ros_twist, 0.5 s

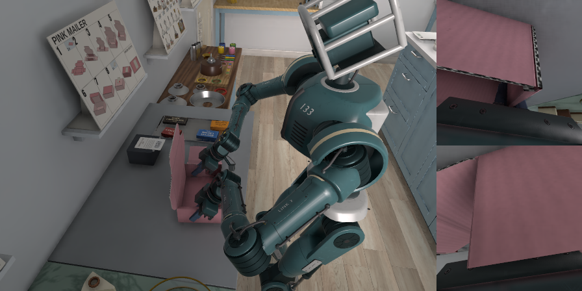R 460 -115 30, 66 0 -75, -1 100 0, 2. L 443 109 33, 57 1 -82, -2 100 0, 9. Base. Camera 339 769 869, 2 -78 -62, -100 -3 0

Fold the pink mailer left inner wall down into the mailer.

right_twist: {linear: {x: 0.000, y: 0.000, z: 0.000}, angular: {x: 0.00, y: 0.00, z: 0.00}}
right_gripper: {position: 0.000}
left_twist: {linear: {x: 0.000, y: 0.000, z: -0.001}, angular: {x: 0.00, y: 0.00, z: 0.00}}
left_gripper: {position: 0.024}
cmd_vel: {linear: {x: 0.000, y: 0.000}, angular: {z: 0.000}}
